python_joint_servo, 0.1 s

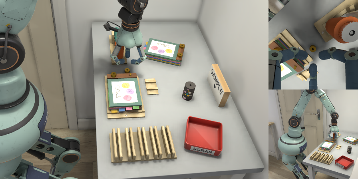R joints -23 16 123 -8 32 5, 341 153 850, -1 0 -100, 92 40 -1, 27, tips 0 -22 132, 19 11 132, -19 11 132. Torso joints 213. Base. Camera 199 -667 1558, 15 68 -72, 99 -14 7
arm.servo_j([-0.399, 0.288, 2.143, -0.133, 0.558, 0.093])
arm.gripper.move(0.027)
arm.move_thumb(0.000, -0.022, 0.132)
arm.move_index(0.019, 0.011, 0.132)
arm.move_middle(-0.019, 0.011, 0.132)
torso.move(0.213)
base.move(0.000, 0.000, 0.000)

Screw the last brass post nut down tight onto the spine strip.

arm.servo_j([-0.394, 0.322, 2.150, -0.133, 0.519, 0.077])
arm.gripper.move(0.023)
arm.move_thumb(0.000, -0.021, 0.132)
arm.move_index(0.017, 0.010, 0.132)
arm.move_middle(-0.017, 0.009, 0.132)
